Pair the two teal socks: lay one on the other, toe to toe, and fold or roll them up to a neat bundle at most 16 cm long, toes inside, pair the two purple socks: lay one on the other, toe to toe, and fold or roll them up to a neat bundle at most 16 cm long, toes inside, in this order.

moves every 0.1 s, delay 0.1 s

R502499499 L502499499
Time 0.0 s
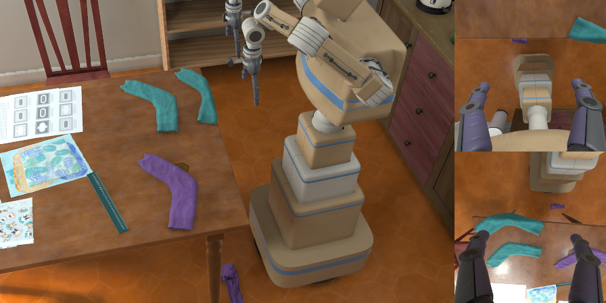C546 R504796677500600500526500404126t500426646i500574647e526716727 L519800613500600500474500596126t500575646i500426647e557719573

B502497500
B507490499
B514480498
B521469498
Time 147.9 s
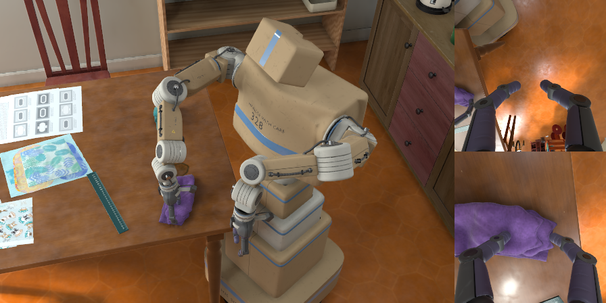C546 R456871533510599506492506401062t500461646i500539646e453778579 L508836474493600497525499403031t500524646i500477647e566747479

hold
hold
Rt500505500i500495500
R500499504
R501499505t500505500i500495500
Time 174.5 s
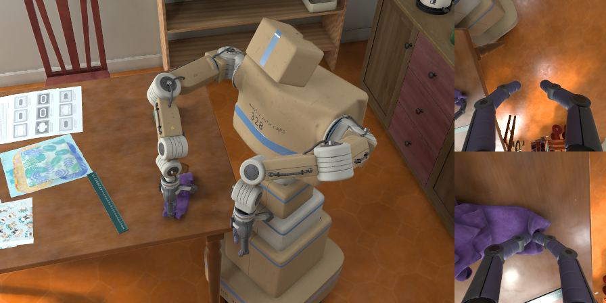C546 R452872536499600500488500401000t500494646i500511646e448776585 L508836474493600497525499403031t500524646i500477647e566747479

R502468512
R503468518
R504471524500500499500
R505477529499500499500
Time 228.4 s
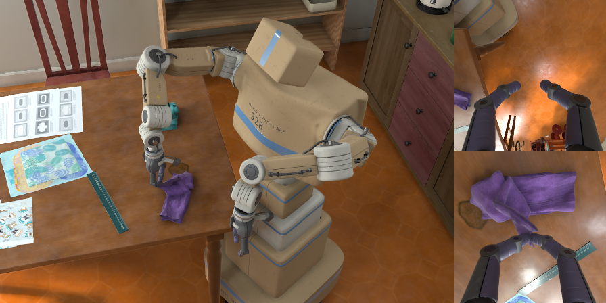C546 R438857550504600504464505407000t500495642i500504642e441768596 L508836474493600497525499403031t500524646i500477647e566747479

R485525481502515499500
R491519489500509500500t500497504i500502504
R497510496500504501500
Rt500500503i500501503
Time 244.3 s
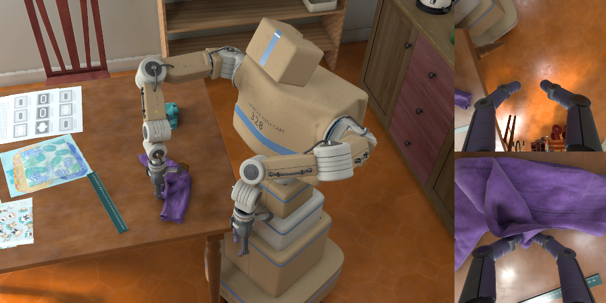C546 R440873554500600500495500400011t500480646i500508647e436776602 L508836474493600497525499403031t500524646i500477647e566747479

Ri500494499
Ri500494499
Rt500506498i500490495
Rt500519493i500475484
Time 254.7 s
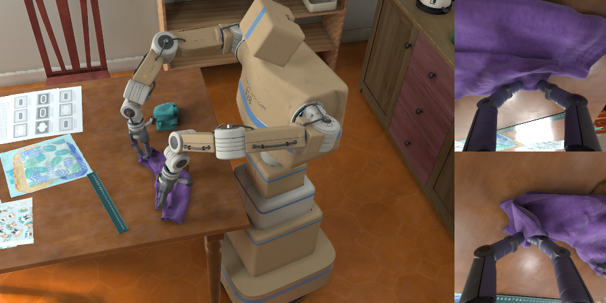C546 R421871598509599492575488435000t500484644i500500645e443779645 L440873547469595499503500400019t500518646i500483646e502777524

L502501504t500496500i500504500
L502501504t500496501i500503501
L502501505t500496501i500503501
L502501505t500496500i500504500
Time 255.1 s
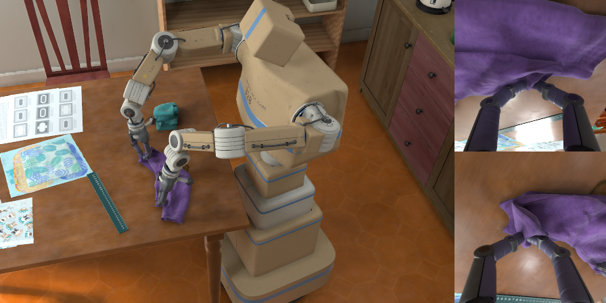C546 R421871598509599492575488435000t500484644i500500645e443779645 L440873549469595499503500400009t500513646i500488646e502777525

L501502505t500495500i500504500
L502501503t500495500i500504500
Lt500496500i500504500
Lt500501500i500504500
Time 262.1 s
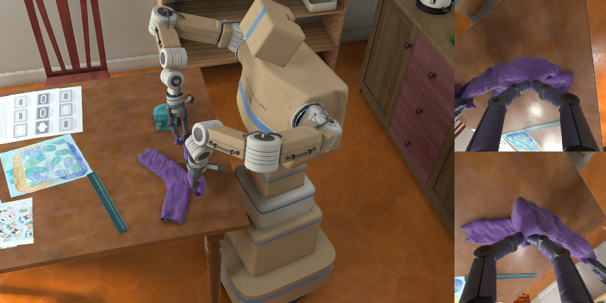C546 R454847595509596475574477437000t500484644i500500645e441769664 L470847544492596527486526404000t500510646i500494647e520761500

R471522492503500503500 L470522492495500501500
R470523492504500503500 L471523491495500501500
R472523493504500503500 L473523491494500502500
R474522493504500503500 L475523491494499502500
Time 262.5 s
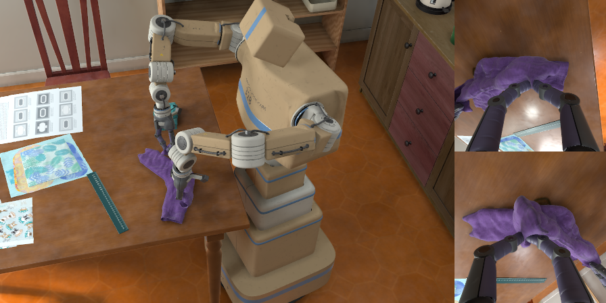C546 R441857592506598480575482436000t500484644i500500645e441774656 L457857540492597521486520403000t500510646i500494647e511767509

R479522495504500504500 L479522493494499502500
R483520496505500504500 L484520494493499502500
R488518498505501504500 L488517496494500502500
R490515498504501503500 L491515496496500502500
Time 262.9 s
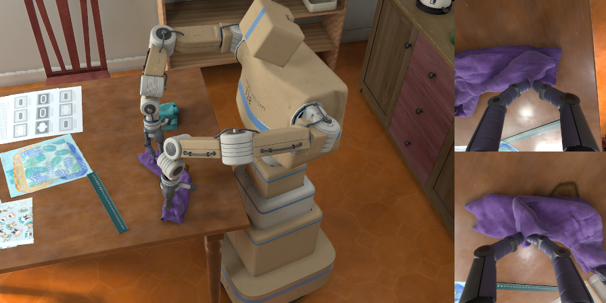C546 R432866589502599486575489435000t500484644i500500645e443778648 L449866537490599512487511401000t500510646i500494647e506774517

R494510499503500502500 L495510497498500502500
L499505498
hold
L501498501499499501500
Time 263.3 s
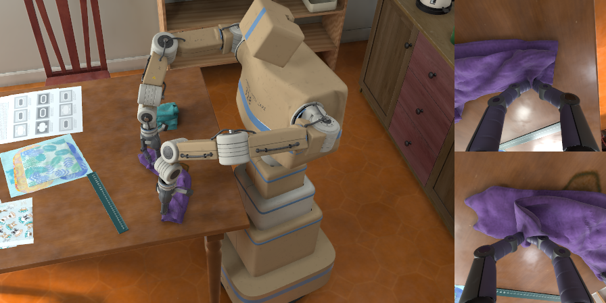C546 R430870589500600490575493435000t500484644i500500645e444780645 L446870536489599510486508401000t500510646i500494647e505776518

R501499501 L501498501
hold
hold
hold
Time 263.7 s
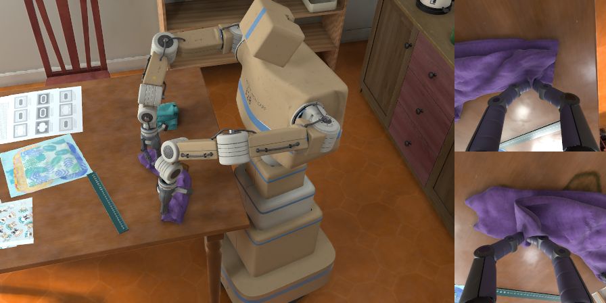C546 R430870589500599490575493434000t500484644i500500645e444780645 L446870536488599509487507401000t500510646i500494647e505776518

hold
hold
R501498501
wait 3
R505491501499500500500 L504491501501501499500
R510483501498501499500 L508482503
R516472501496501498500e498483513 L512471505503501499500
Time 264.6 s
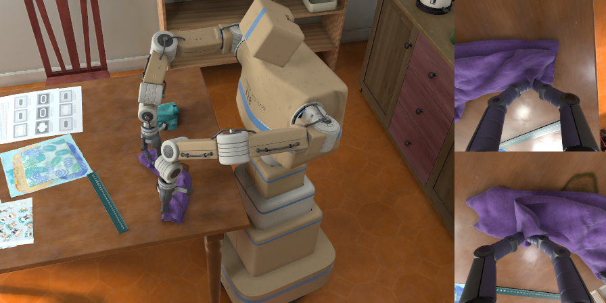C546 R431867589500599489575492434000t500484644i500500645e443778647 L447867537489599510486508401000t500510646i500494647e505774517

R522464501494501497500 L517464506506502499500
R525459503494501497500 L521460507508502499500
R527459505494501496500 L525459507508501498500e518474482
R529461506495500496500 L527460507507501498500
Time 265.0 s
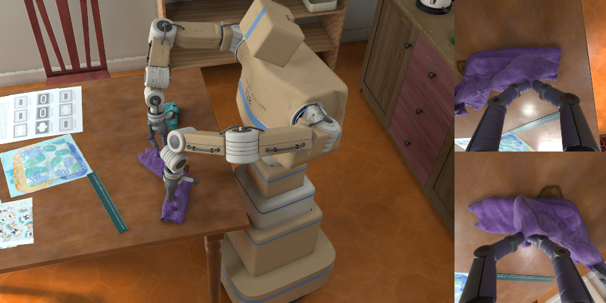C546 R441852590504598480573484434000t500484644i500500645e442770656 L455852539490598519485517403000t500510646i500494647e512763509

R531461508495500497500 L530460508507501499500
R532463508495500497500 L532463509506501499500
R532469508496499497500 L532470509506500499500
R529488508497499498500 L529488508
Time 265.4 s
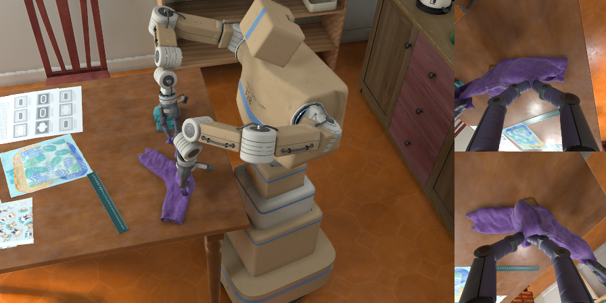C546 R453837593507596473573476436000t500484644i500500645e442764665 L467837543491596527484526405000t500510646i500494647e523755500

R522508506 L522507506502500498500
R507522501501500499500 L507522503500501498500
R491527498e497514492 L491528498
R479527494502500501500 L479528495498500500500
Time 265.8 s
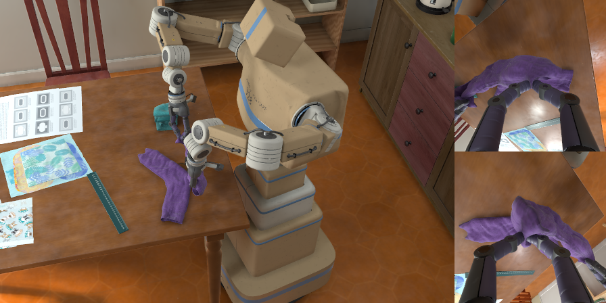C546 R457844594508596473573476436000t500484644i500500645e441768665 L471844544492596528484527405000t500510646i500494647e522759498

R472526493503500502500 L473526493496500500500
R470525492504500502500 L471524493495500501500
R470525492504500502500 L470525492494499502500
R473525493504500503500 L472525492494499502500
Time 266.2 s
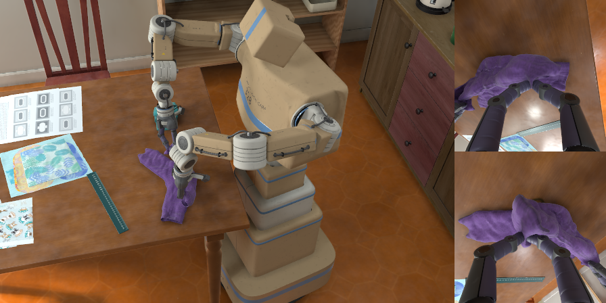C546 R444855591507597478573480435000t500484644i500500645e441773658 L459855541492597523484521404000t500510646i500494647e513766506

R475525494505500504500 L475525493493499502500
R479523495506500504500 L480523494493500502500
R484520497506501503500 L485521495493500502500
R488517498505501503500 L489518496495499502500
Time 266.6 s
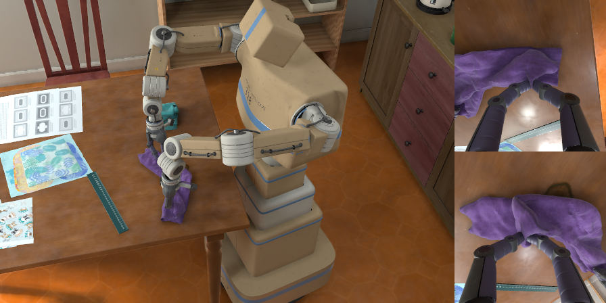C546 R435866588503599486574489433000t500484644i500500645e443778648 L449866538491599514484512402000t500510646i500494647e506773516

R491514498504500503500 L492515497496499503500
R495508499502500503500 L496508499
hold
hold
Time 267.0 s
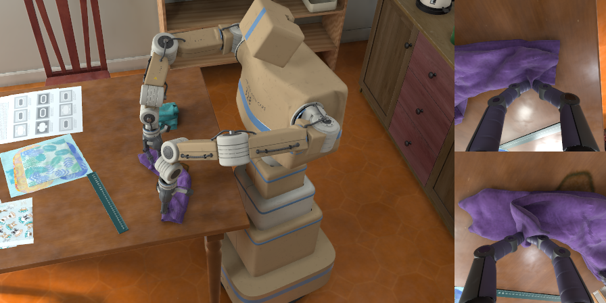C546 R432870588500600490574493433000t500484644i500500645e444780644 L447870537488599510484508402000t500510646i500494647e505777518

L501498500
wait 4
Rt500528485i500462469
Rt500520490i500474480
Rt500504498i500500496
Rt500493501i500521501
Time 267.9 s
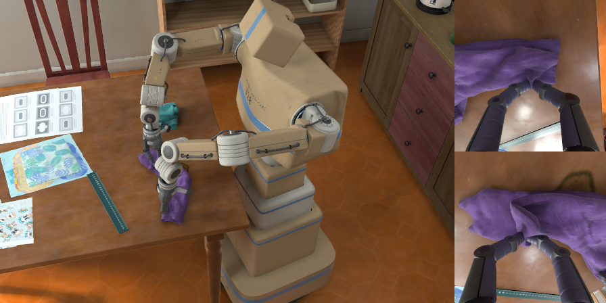C546 R432870588500599490574493433000t500484644i500501645e444780644 L446870537488599510484508402000t500510646i500494647e505776518

Rt500490502i500524502
Rt500489503i500524503
Rt500496501i500510501
Ri500502500
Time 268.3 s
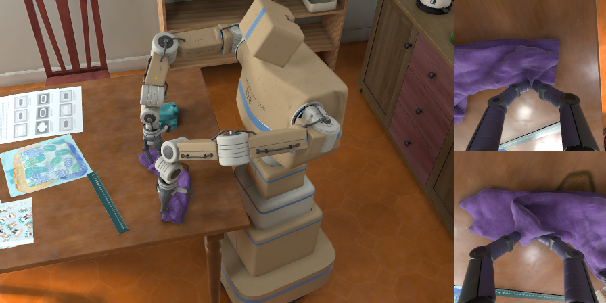C546 R432870588500599490574493433033t500475646i500524646e444780644 L446870537488599510484508402000t500510646i500494647e505776518

hold
Rt500503499i500496499
Rt500507498i500492498
Rt500509498i500488497
Rt500506499i500492498
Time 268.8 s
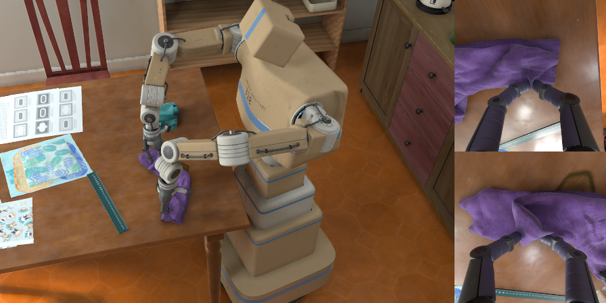C546 R432870588500599490574493433020t500481644i500518645e444780644 L446870537488599510484508402000t500510646i500494647e505776518

R499500504502500500500i500497500
R496501509504500501500t500501501
R493501514505500502500t500500501i500502501
R490500517505500502500t500499501i500502501
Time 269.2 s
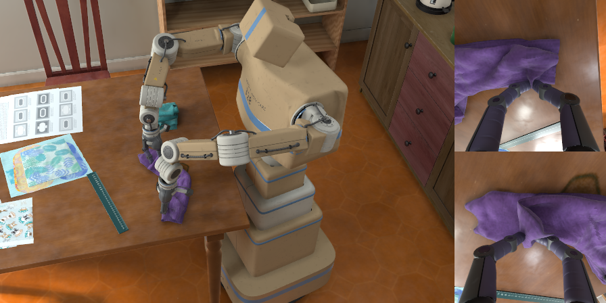C546 R430871591499600494574497433015t500484645i500515645e444780643 L446870537488599510484508402000t500510646i500494647e505776518

R487500519
R485499520502499500500i500501501
R484499521i500501501
R484499520500499500500
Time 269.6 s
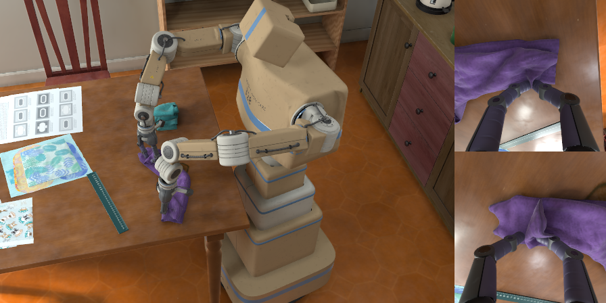C546 R424871599498600498574500433018t500483645i500518646e443779647 L446870537488599510484508402000t500510646i500494647e505776518

R484499520500499501500e496497511
R484498520500498501500t500492501i500507501
R485493520
R487487518499499501500i500505500
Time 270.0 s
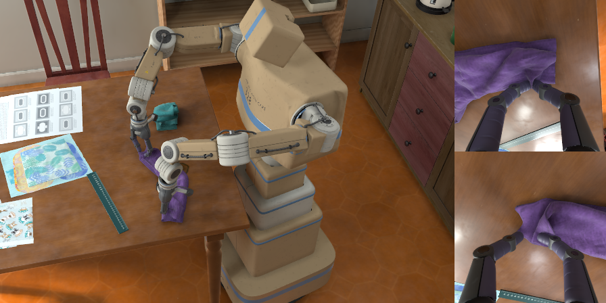C546 R417870607498600497576500435028t500477646i500522647e441778653 L446870537488599510485508402000t500510646i500494647e505777518

R492476512498500503500t500498500
R500468503498500504500
R511466493500500502500
R519471487502500498500
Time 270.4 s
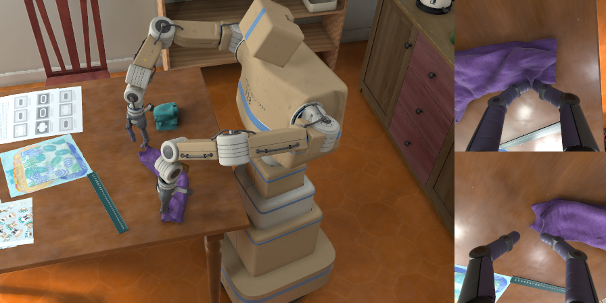C546 R415859609494600495576501435032t500475646i500524646e441771659 L446870537488599510485508402000t500510646i500494647e505776518

R520480486502500496500
R515488489502500497500
R510494494
R505497498501500499500
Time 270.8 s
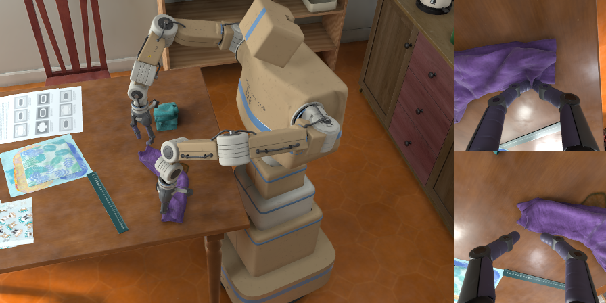C546 R421854604498600498576500435032t500475646i500524646e443768654 L446870537488599510484508402000t500510646i500494647e505777518

hold
R501499501
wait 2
Lt500471482i500539470
Lt500487492i500519486
Lt500506499i500493498
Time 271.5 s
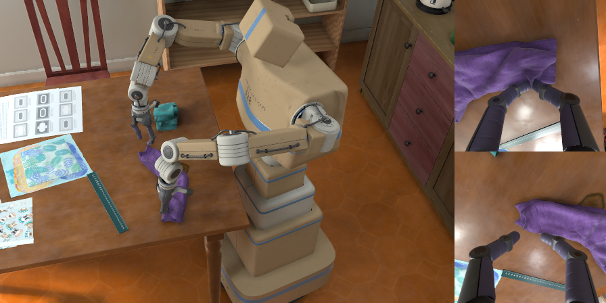C546 R422854604498600498576500435032t500475646i500524646e443768653 L446870537488599510484508402000t500510646i500494647e505777518

Lt500513500i500483500
Lt500516501i500481501
Lt500510501i500486501
Lt500503501i500495501
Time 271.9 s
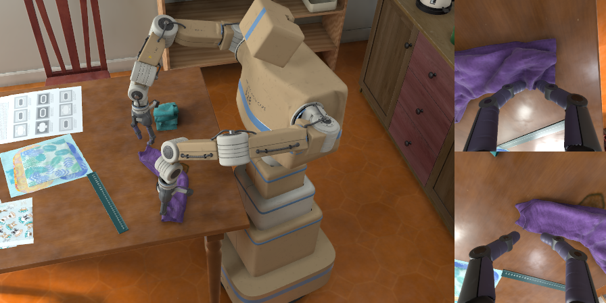C546 R422854604498600498576500435032t500475646i500524646e443768653 L446870537488599510485508402028t500523646i500479646e505777518

hold
Lt500499500
Li500501500
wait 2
L502495500
L502487500
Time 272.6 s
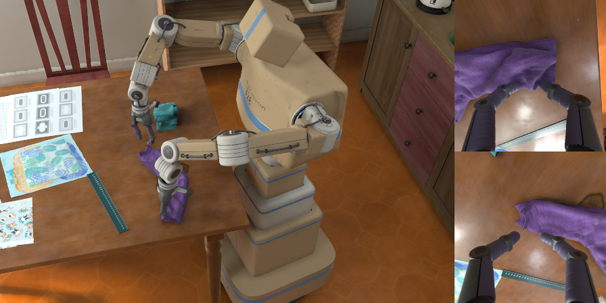C546 R422854604498600498576500435032t500475646i500524646e443768653 L446870537488599510484508402031t500524646i500477647e505776518

L503477500e502485502
L504469499e504479501
L509465493
L517463485498498499500
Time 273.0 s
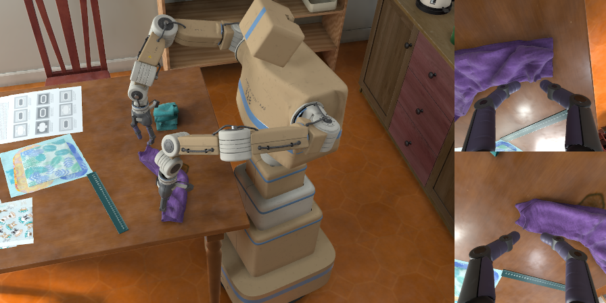C546 R422854604498600498576500435032t500475646i500524646e443768653 L447860536488599510484508402031t500524646i500477647e507768516

L526463477497497498500
L533465472496496498500
L535467470496496498500
L535468469495496497500
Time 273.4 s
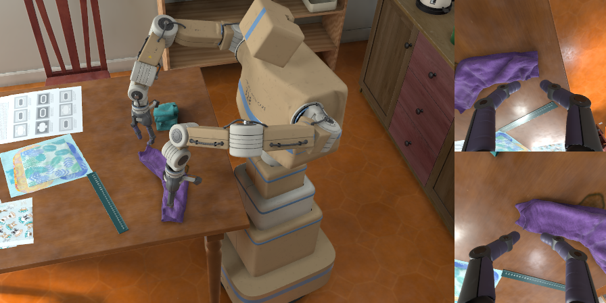C546 R422854604498600498576500435032t500475646i500524646e443768653 L458846527489599505489504401031t500524646i500477647e518756506

L531473473496496497500
L523480481497497498500e516485493
L514488489e508490499
Le501496502
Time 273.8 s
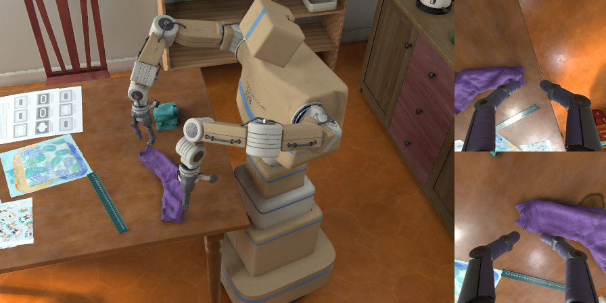C546 R422854604498600498576500435032t500475646i500524646e443768653 L469836517491600500494499400031t500524646i500477647e526749502

hold
hold
R501499502
R501499505 B500501502
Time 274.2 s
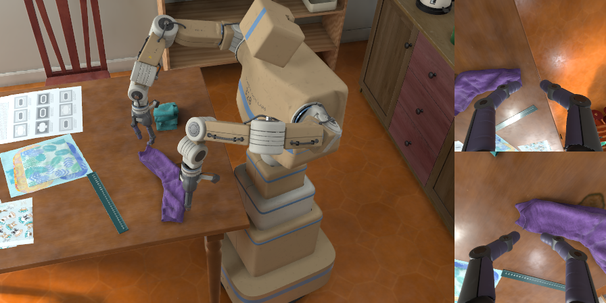C546 R422854604498600498576500435032t500475646i500524646e443768653 L469836516492600500494499400031t500524646i500477647e526749502

R501498508500501500500 B501502505
R501498511500502500500 B501504508
R500499514500503500500 B502505510
R501499518500503500500 B502506513
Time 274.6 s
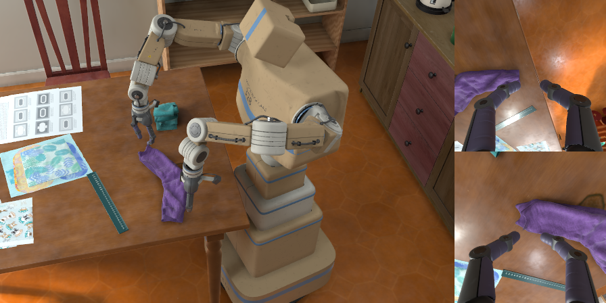C546 R422854605498600498576500435032t500475646i500524646e441768654 L471836514492600500495499400031t500524646i500477647e529749500

R500498521500503500500 B503507515
R500498525500503500500 B503508517
R500499527500504500500e498497523 B503509519
R500499529500504500500 B503510521
